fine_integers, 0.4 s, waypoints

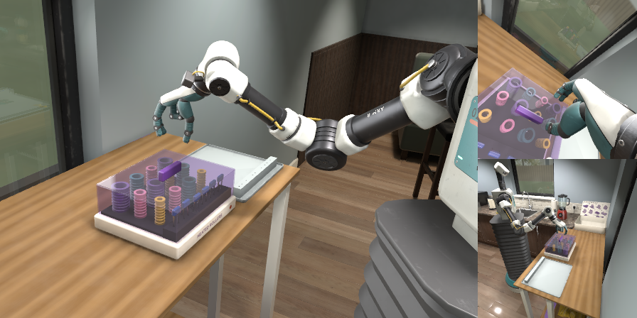R 505 -484 220, 4 -2 -100, 84 -54 4, 57, tips 14 11 124, 23 83 126, 6 83 126, -10 40 65, -22 39 59. Base. Camera 478 521 601, -12 -91 -40, -99 10 7
50537,-48437,21958,27307,14824,376,5656,1442,1127,12438,2339,8273,12575,634,8292,12575,-1004,4018,6481,-2181,3860,5881,0,0,0

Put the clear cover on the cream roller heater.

49816,-51182,24283,27323,14833,367,6034,1449,910,12424,2335,8426,12563,629,8437,12562,-1003,4017,6630,-2159,3866,5938,-9,3,1
